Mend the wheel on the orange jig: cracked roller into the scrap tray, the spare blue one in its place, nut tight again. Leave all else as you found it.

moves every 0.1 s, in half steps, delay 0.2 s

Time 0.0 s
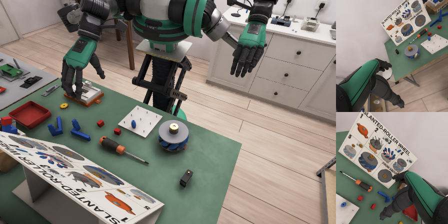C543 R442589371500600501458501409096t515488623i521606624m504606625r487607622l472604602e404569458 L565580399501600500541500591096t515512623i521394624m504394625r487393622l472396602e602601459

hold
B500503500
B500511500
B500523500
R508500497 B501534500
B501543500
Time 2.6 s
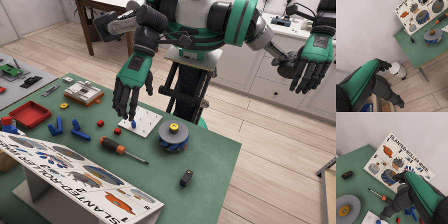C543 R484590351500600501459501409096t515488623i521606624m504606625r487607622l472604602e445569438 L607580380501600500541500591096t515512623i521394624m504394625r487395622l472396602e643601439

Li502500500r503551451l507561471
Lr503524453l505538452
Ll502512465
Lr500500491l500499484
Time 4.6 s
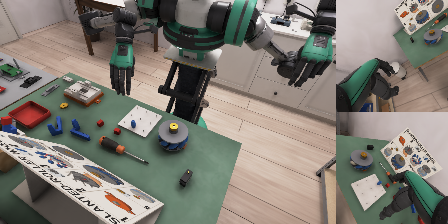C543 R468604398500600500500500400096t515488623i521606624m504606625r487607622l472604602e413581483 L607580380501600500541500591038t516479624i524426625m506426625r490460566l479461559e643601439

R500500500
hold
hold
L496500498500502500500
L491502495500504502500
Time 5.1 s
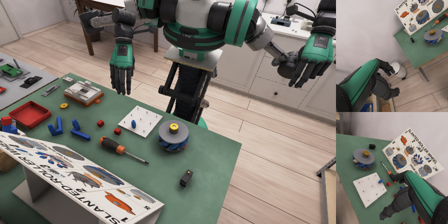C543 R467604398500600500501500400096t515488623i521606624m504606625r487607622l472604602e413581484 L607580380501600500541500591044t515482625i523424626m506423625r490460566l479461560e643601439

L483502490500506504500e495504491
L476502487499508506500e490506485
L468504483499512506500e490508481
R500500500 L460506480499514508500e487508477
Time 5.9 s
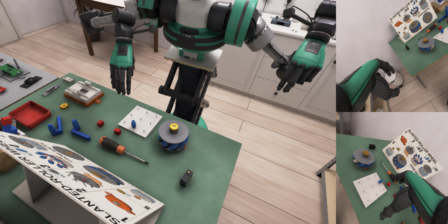C543 R467604398500600500501500400096t515488623i521606624m504606625r487607622l472604602e413581483 L592582373492600501557504582044t515482625i523424626m506423625r490460566l479461560e640603432

L423504474497524512500e478504462
L417502477497526512500e475502461
L409504480497528512500e473500457
L405502482497528510500e471498455
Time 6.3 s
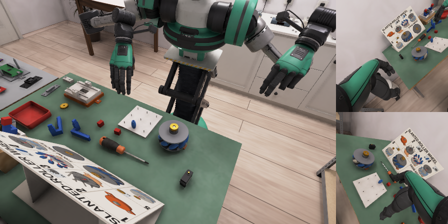C543 R467605398500600500501500400096t515488623i521606624m504606625r487607622l472604602e413581483 L578583368485599502568509573044t515482625i523424626m506423625r490460566l479461560e636603424

L402502487497528510500e469496455
L398502491497528510500e469492455
L397504498499528508500
L400508501499526506500
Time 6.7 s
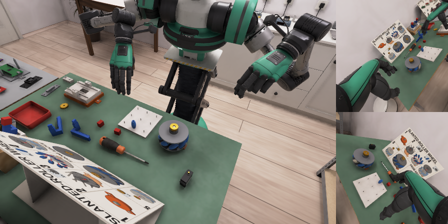C543 R467604398500600500501500400096t515488623i521606624m504606625r487607622l472604602e413581483 L558583365480598504580514558044t515482625i523424626m506423625r490460566l479461560e630601414

L402508503496526504500e471480459
L404512507496524502500e474476463
L411514510496522500500e476472464
L417520511496520500500e478472466
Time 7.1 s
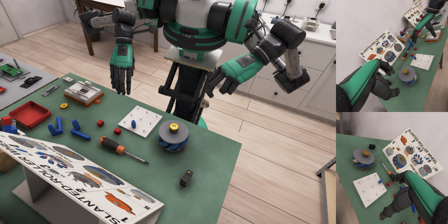C543 R467604398500600500501500400096t515488623i521606624m504606625r487607622l472604602e413581484 L538585365480598507589516542044t515482625i523424626m506423625r490460566l479461560e624596405

L423524511496520498500e480470468
L431528510498518496500e481466470
L438530507496514496500e483464476
L448534506496512496500e488464479
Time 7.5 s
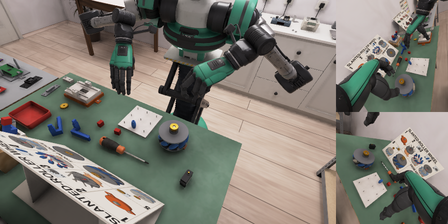C543 R467604398500600500501500400096t515488623i521606624m504606625r487607622l472604602e413581483 L523590367483598508595514528044t515482625i523424626m506423625r490460566l479461560e619590398

L458536503495510494500e490464481
L466538500495508492500e490464481
L473536495495506492500e492464485
L479536492495504492500e492464487
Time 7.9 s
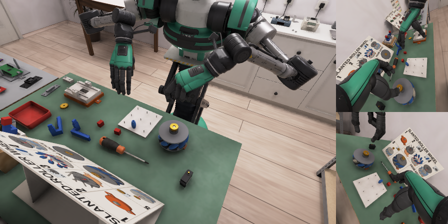C543 R467605398500600500501500400096t515488623i521606624m504606625r487607622l472604602e413581484 L513599367490599506598509520044t515482625i523424626m506423625r490460566l479461560e616582394

L487534491495504492500e495468491
L493532491495502492500e497472492
L497528488495500494500e497474494
L500526486495500494500e500476496
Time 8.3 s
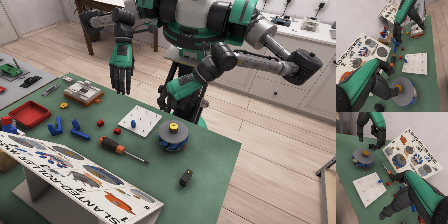C543 R467604398500600500501500400096t515488623i521606624m504606625r487607622l472604602e413581483 L511605366495600504598505518044t515482625i523424626m506423625r490460566l479461560e615576391

L503524488495500494500e498478496
L503520490e500484498
L503514492498500496500e500486498
L503510492e498492498
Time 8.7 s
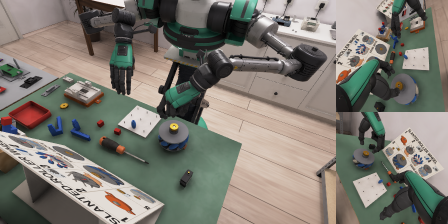C543 R467604398500600500501500400096t515488623i521606624m504606625r487607622l472604602e413581484 L511610363498600501598501518044t515482625i523424626m506423625r490460566l479461560e615571391

L501508494498500498500e498492498
hold
hold
hold
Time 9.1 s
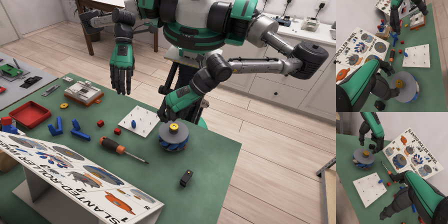C543 R467604398500600500501500400096t515488623i521606624m504606625r487607622l472604602e413581484 L511612361500600500598500518044t515482625i523424626m506423625r490460566l479461560e614570390

hold
L502516500t500499500i500502500m500502500
L504534500500500498500
L504540500
L502534500
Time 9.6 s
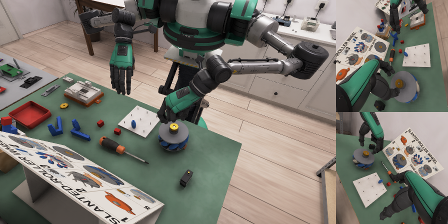C543 R467604398500600500501500400096t515488623i521606624m504606625r487607622l472604602e413581484 L512615361500600500598500518042t515482625i523425626m506425625r490460566l479461560e615571390

L500530500
L500526500
L500514500
hold
